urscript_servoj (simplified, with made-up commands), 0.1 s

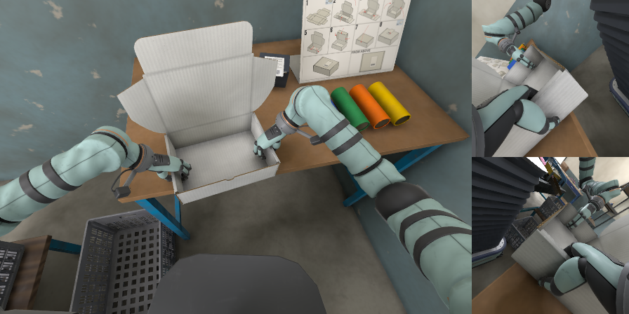R joints 47 27 -30 86 110 -109 -28, 467 -72 821, 1 -2 -100, -30 95 -2, 3, tips 13 26 104, 18 42 104, 5 43 106. L joints 26 59 -31 125 89 -75 5, 379 181 826, -1 4 -100, -38 92 4, 13, tips 12 -34 103, 18 -60 105, 4 -61 104. Torso joints 226. Base. Head 2 50. Camera 141 5 1335, 53 2 -85, 3 -100 0
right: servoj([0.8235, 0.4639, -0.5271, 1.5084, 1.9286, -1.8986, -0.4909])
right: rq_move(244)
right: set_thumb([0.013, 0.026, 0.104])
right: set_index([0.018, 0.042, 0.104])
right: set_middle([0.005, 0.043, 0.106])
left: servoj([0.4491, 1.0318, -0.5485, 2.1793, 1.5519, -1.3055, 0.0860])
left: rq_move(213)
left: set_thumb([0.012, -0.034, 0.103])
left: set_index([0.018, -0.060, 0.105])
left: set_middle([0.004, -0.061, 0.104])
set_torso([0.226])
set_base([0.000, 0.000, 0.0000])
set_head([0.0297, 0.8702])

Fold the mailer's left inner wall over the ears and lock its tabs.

right: servoj([0.8191, 0.4594, -0.5263, 1.4950, 1.9221, -1.8962, -0.5040])
right: rq_move(255)
right: set_thumb([0.016, 0.053, 0.092])
right: set_index([0.016, 0.027, 0.097])
right: set_middle([0.004, 0.031, 0.100])
left: servoj([0.5163, 1.0133, -0.6028, 2.1684, 1.5437, -1.3737, 0.1643])
left: rq_move(255)
left: set_thumb([0.014, -0.043, 0.100])
left: set_index([0.018, -0.056, 0.105])
left: set_middle([0.004, -0.058, 0.104])
set_base([0.000, 0.000, 0.0003])
